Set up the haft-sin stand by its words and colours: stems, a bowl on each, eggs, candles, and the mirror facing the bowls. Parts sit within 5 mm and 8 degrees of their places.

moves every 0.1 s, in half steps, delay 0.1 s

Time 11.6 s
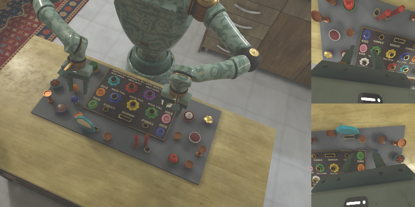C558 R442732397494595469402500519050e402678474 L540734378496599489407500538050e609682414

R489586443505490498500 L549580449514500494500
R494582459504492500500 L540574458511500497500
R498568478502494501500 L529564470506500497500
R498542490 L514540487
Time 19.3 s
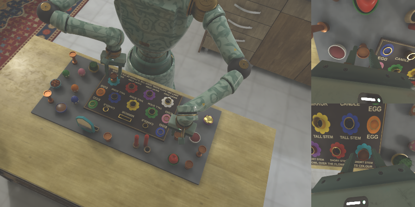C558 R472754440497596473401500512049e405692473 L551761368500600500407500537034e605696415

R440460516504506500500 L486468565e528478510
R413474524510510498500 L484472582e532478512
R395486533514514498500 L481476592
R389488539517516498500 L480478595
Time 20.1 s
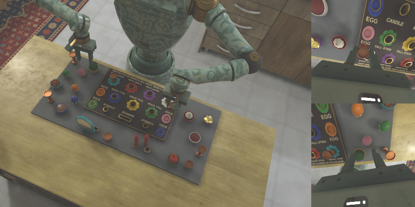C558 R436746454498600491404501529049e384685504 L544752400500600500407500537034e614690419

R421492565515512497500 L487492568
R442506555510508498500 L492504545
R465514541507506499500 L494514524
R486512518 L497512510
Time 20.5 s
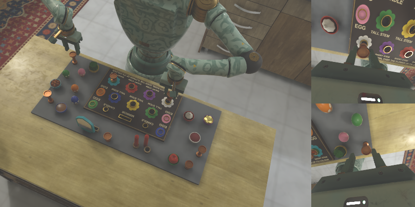C558 R421746467501600500407501537049e381683527 L542752413501600500407501537034e614691418

R498506504
R500502500
hold
hold
R500510500499500502500 L500508500
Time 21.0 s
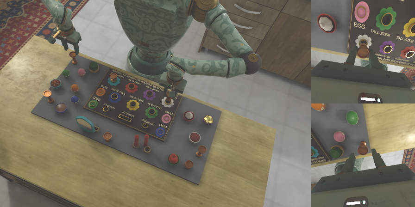C558 R421747467500600500407500538049e381683527 L542753413501600500407500537034e614691418

R503524499 L500516500
R503534499 L500520500
R502538501e501508494 L500518500
R501534503e500504496 L502520501
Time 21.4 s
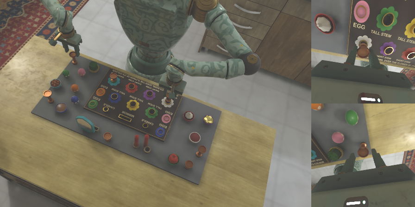C558 R421752467500600500407500538049e381685525 L542757413501600500407500537034e613693419

R499526502 L501522503
R500514500 L499518502
L500510500
hold
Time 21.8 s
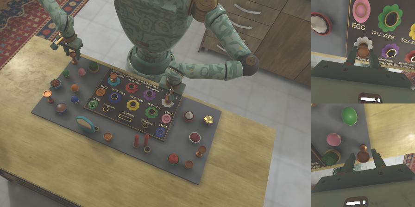C558 R421757467500600500407500538049e381686525 L542761413501600500407500537034e613695419

L502500501
hold
hold
R500500500500500500482 L500500500500500500516
hold
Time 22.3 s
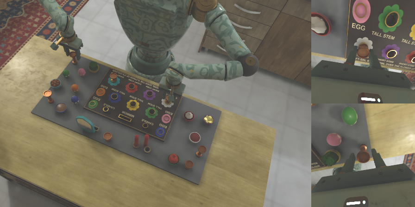C558 R421757467500600500407500538046e381686525 L542761413500600500407500537034e613695419

hold
hold
R500490500499500502497 L502490501
R500472500 L502472501
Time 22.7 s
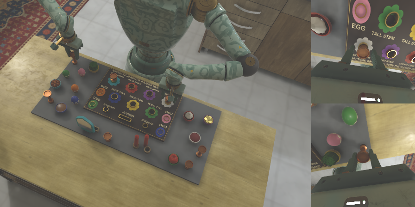C558 R421757467499600500407499538034e381685525 L542761413500600500407500537050e613695419

R504450497 L508456489497500501500
R508430493 L517450468
R525428477 L529456445495500502500
R547440457 L539472426492500503500
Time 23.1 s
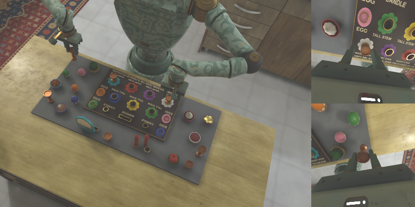C558 R422746466499600499407499538034e381683525 L544752409500600499407500537050e615691419

R565464439 L544484415491500504500
R578484428 L546488411489500503500
R585498423 L546488411487500502500
R585502423499500497500e548504387 L545488413487500504500
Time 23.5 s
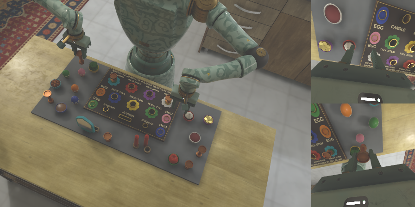C558 R438740451499600500407499538034e386681499 L554748388497600491407500537050e622688424

R586504421 L546488411488500505500
R586506421 L544488410487500504500
R586506421 L544488410487500504500
R585506423 L544488412487500504500
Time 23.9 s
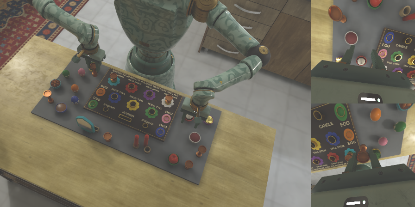C558 R456741434500600501407499538034e399682477 L563746369493598483407500537050e623688425

R584506424 L545488413489500503500e494496495
R583506424 L545490413489500503500e488496489
R570510435 L540496424491500504500
R547520457 L528508442
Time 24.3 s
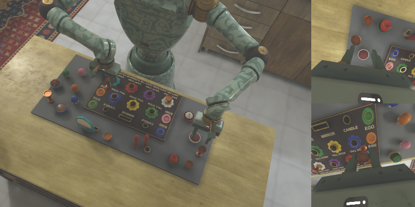C558 R473743419500600501407499538034e416684463 L573744352490597477407500537050e621688423

R523522478 L516514465496500500500
R505514491 L505512487
R499506497
L499502502
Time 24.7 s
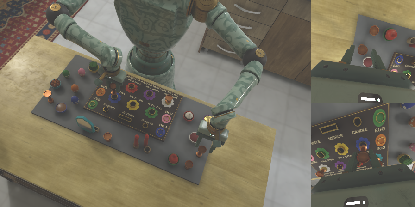C558 R476746415500600500407500538034e420686460 L575747347490596475407500537050e619689422

hold
hold
hold
R501504503 L499510502
R501512503 L499522502499500502500
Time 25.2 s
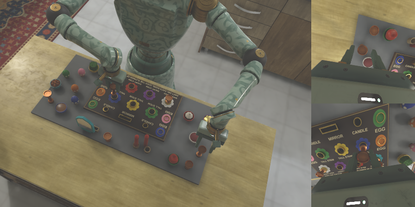C558 R476746415500600500407500538034e420686460 L575747347490596475407500537050e619690422

R501516503 L499534502
R501514503 L501538503
R501518503 L499534502
R501520503 L499526502
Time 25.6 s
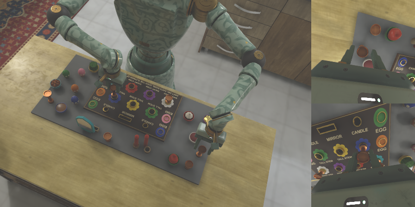C558 R476750416500600500407500538034e420689461 L574755347489596475407500537050e618693422

R501516503 L499514502
R499510502
hold
hold
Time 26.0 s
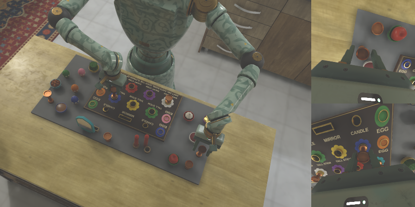C558 R476753416500600500407500538034e420691461 L574758347490596474407500537050e618693422

hold
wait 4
R499498502500500500516 L502498501500500500481
hold
hold
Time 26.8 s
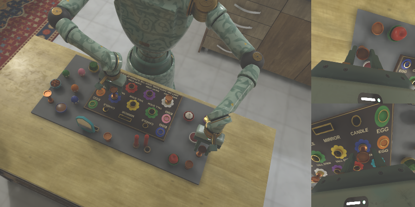C558 R476753416501600500407501538050e420691461 L575757347490596474407500537034e618693422

hold
R500488500 L499490502
R500470500 L499474502
R493454501 L496450503
R482450500 L494430508
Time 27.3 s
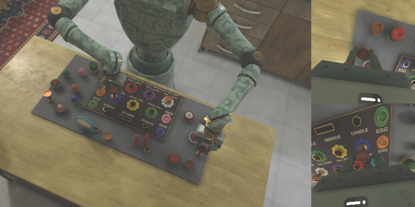C558 R476751415500600500407500538050e420689461 L574756347490596475407500537034e619693422

R457460496497500501500 L478426520
R428480492495500502500 L459438540
R406494489494500503500 L439460556
R396498488491500504500 L424480568
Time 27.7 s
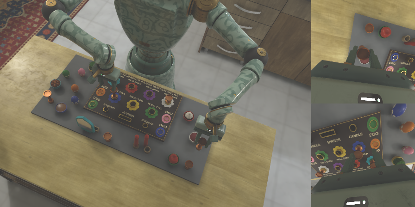C558 R465743414500600497407501538050e411683466 L568741353490596474407500537034e621688423

R396500488488500505500 L417496576500500500500e491492491
R395500486488500505500 L414502579
R395500486487500507500 L414504579
R395498486486500506500 L414506579
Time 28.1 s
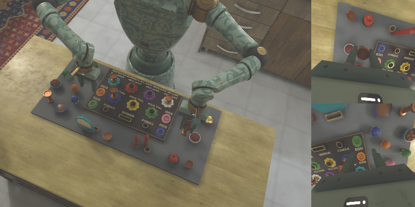C558 R446743412497600491407501537050e403682473 L554740366490596474407501537034e619687422

R398498488487500504500 L416506578
R395498486488500505500 L414506579
R395500486488500505500 L417506576
R396500487488500505500 L421508574
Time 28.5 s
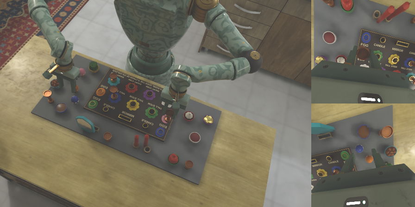C558 R424743409493598482407501537050e395682483 L536742382490596474407501537034e612688417

R411504490491502504500 L435510561
R429514493494502503500 L455518542
R457520496496500503500 L477520522
R480514499 L493514510
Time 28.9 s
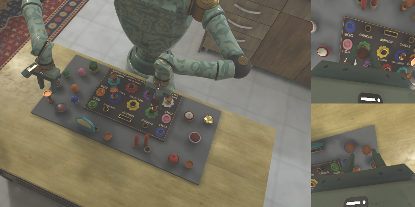C558 R403745406490596475407500538050e391685490 L522745395491596474407501537034e600691411

R497506501 L499504502
L502500501
hold
hold
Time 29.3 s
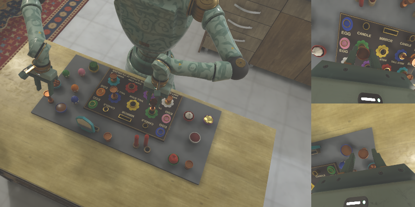C558 R402747406490596475407500538050e391685490 L522747396490596474407501537034e600692411

hold
hold
hold
R502498501
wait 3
R502510501 L500504500
R504524502 L500510500
R504534502 L500514500
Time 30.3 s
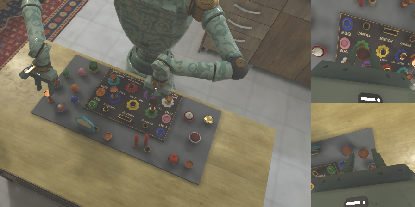C558 R403748406490596475407500538050e391686490 L522748396490596474407501537034e600692411

R502536501 L499514502
R502532501 L501518503
R502526501 L501520503
R502514501 L502516501
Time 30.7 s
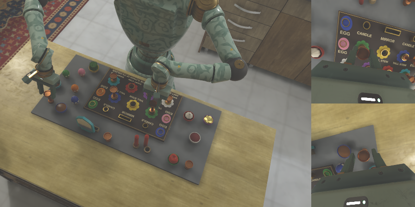C558 R403755406490596475407500538050e392690489 L521752396490596474407501537034e599695412

L500510500
hold
hold
hold
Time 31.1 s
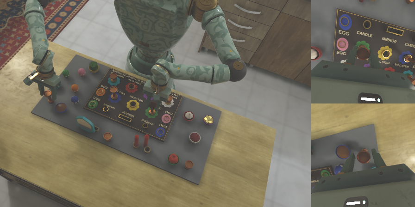C558 R403757406490596475407500538050e392690489 L521754396490596474407501537034e599696412

R499498502497500501481 L502498501500500500516
hold
R501498503500500500500
hold
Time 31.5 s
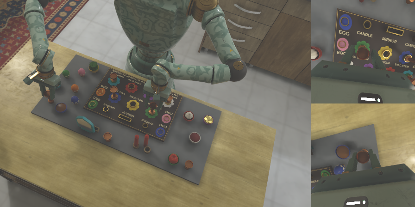C558 R403756406490596474407500538034e391690490 L522754396490596474407501537050e599696412

R502490501 L500494500
R502474501 L499480502
R510452498 L502464501
R525434500 L503454499
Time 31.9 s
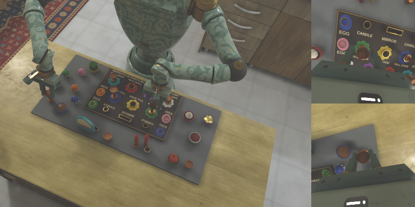C558 R403753406490596474407500538034e391688490 L521751396490596474407501537050e600694411

R550430499 L511458488
R576438501 L521470468500496500500
R595454500 L533486450500490500500
R604466500 L541496438500484500500
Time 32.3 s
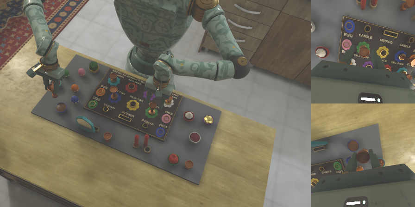C558 R413742406490596474407500538034e392683487 L524744393490596474407500536050e601690412

R610474501 L546502434500478500500
R610476501 L547504432500476500500
R613476500 L545502431498474499500
R608476500 L544502433498474499500
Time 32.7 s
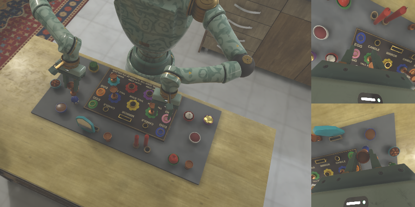C558 R435736406489596475407500538034e398680478 L532744379494596474403500523050e606690414

R610476501 L546502434498472499500
R610476501 L545502435500472500500
R610476501 L544502437500472500500
R610476501 L542502436498472499500
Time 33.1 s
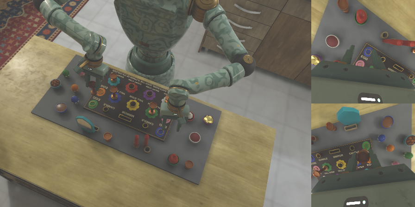C558 R458732406489596475407500538034e409677467 L542745364500596473400500503050e606690414

R610482501 L542502436497472501500
R610492501 L543502435497472501500e484494492
R601506501 L545502435498474499500
R589522503 L544502433498474499500
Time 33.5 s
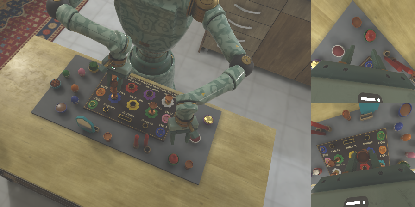C558 R484729405489596475407500538034e430675455 L552746349506596473402500480050e602689412

R566540503 L541510438500478500500
R549558501 L539520442500480500500
R531560501 L530530455498484499500
R515554501 L517536473498488499500
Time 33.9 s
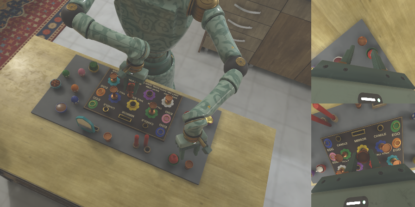C558 R497739405489596475407499538034e440682452 L560749336509596475407500464050e595691410

R505536503 L506532488
R501520503 L502520496498498499500
R499506502 L499508502
hold
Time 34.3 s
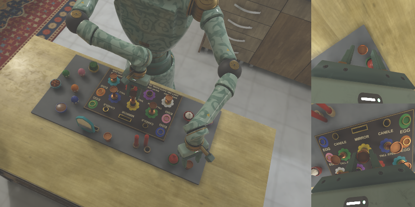C558 R499746405489596475407500538034e440686452 L562755333511596475408500461050e593693409

hold
hold
R501504503 L500510500
R501512503498500499500 L500520500
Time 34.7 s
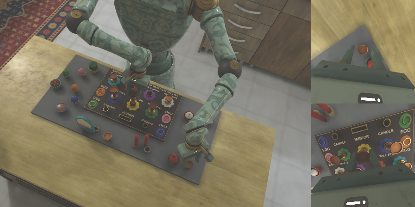C558 R498746405489596475407500538034e440686452 L562755333511596475408500461050e593693409

R499516502 L499532502
R499516502 L499534502
R501518503 L499530502
R501520503 L499524502
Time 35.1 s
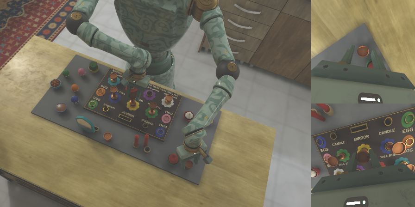C558 R498749405490596474407500538034e440688452 L562761333511596475408500461050e591696409

R499516502 L499512502
R499512502
hold
L502498501
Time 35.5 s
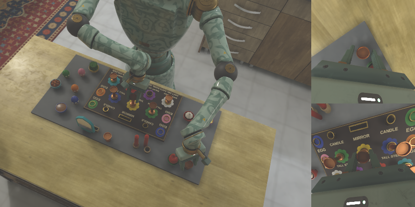C558 R498753405490596474407501538034e440690453 L562764333511596475408500461050e591698410

hold
hold
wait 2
R499498502500500500515 L499498502500500500481
hold
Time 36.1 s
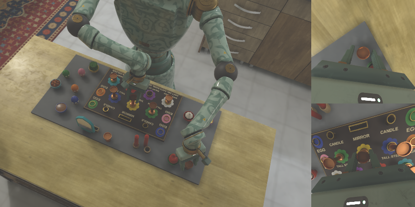C558 R498753405490596474407501538043e440691453 L562764333511596475408500461044e591698410

hold
hold
R500492500 L500490500
R500480500 L501474503
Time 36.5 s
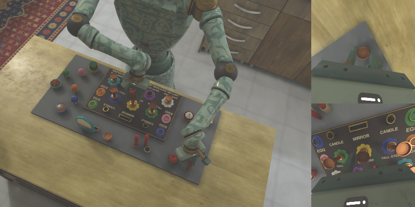C558 R498753405490596474407501538049e440690453 L562764333511596475408500461034e591698410

R500466500 L496450512
R498456499 L489432526
R494460490 L478430547e539464507
R484474474497498501500 L467440568e544466511
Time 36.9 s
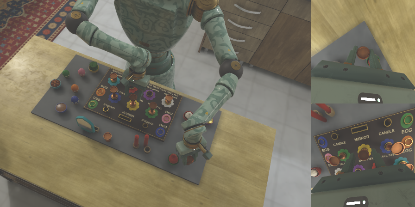C558 R498745404490596474407501538049e440685452 L559752338511596474408500461034e597692410

R474490455494494503500 L457454586e541474512
R465502441488492505500 L452468597e534480513
R462508430484490505500 L449474602
R460508430479486505500 L451476603
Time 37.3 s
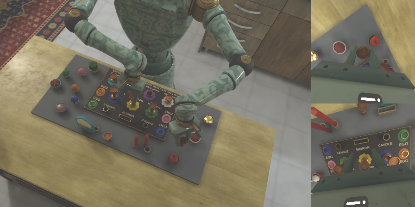C558 R492745394489594468406500534049e439685452 L552746354511596474408500461034e603689412

R461510428477486506500 L450478605
R463510429477486506500 L449480602
R461510428477486506500e495508502 L448478604
R461510428477484506500e495508502 L450478605
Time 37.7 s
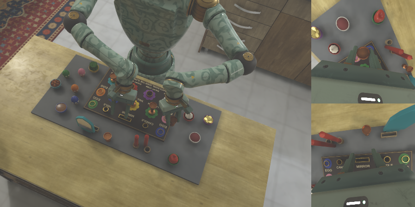C558 R483747377489587452403500523049e437688453 L540741378511596474408500461034e604684412

R463508429478486504500 L451478603
R465512430478488502500 L450478605
R470514441483490502500 L449482602
R478522459487492502500 L448490604
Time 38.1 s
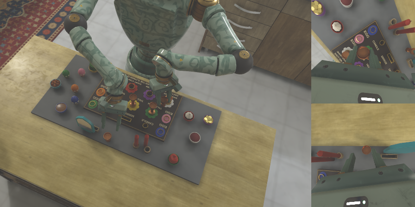C558 R475750363491579440401500514049e438692454 L530737399511596474408500461034e596679409

R488520476491496500500 L454504598
R497516489 L458522589
L466542570
R502502501 L475558552
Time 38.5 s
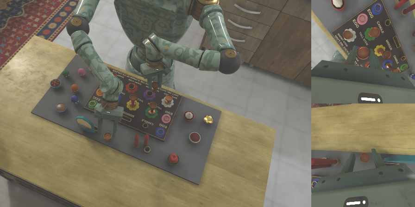C558 R473753360492577437401501513049e439695454 L522741417512596474408501461034e582678406

L485562533
L493554517
L496538507
L499520502
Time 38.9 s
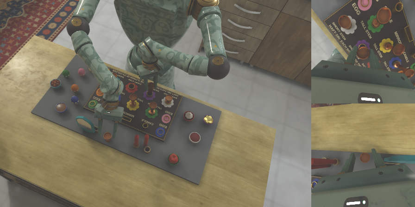C558 R473753360492577436401501513049e439696454 L520752421512596474408501461034e578685405

L500506500
hold
hold
R499510502 L500506500502500501500
R499522502 L500514500
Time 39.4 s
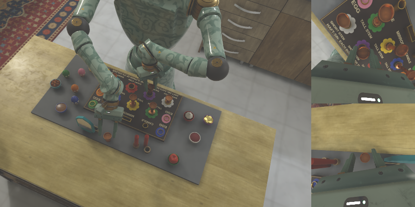C558 R473753360492577436401501513049e439696454 L519754421512596474408501461034e577687405

R499532502 L500518500
R499534502 L500516500
R499530502 L500518500
R500522500 L502520501
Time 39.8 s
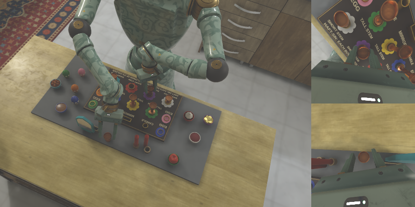C558 R473760360492577437401501513049e441700455 L519758421511596475408501461034e578691406

R500512500 L501516503
L499510502
L500504500
hold
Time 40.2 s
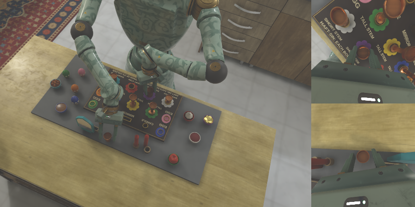C558 R473763359492577436401501513049e442701455 L519761421511596475408501461034e578693406

hold
hold
R499500502500500500482 L499500502500500500531
hold
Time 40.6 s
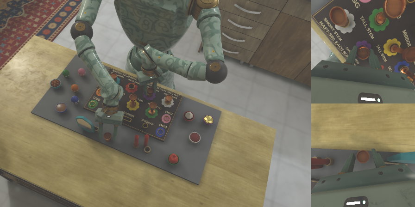C558 R473763360492577436401501513049e442701455 L519762421511596475408501461049e578693406

hold
R500498500 L502498501
R501490503 L502488501
R502476505 L503468499
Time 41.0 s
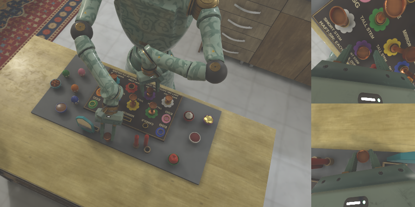C558 R473762360492577437401501513034e442701455 L520761421511596475408501461065e578693406

R507462522e472466497 L508448493500504500500
R515456549e457450500 L518434482502510501500
R525458574e450448505 L534440466504514502500
R528458589e454444505 L549454449505518503500
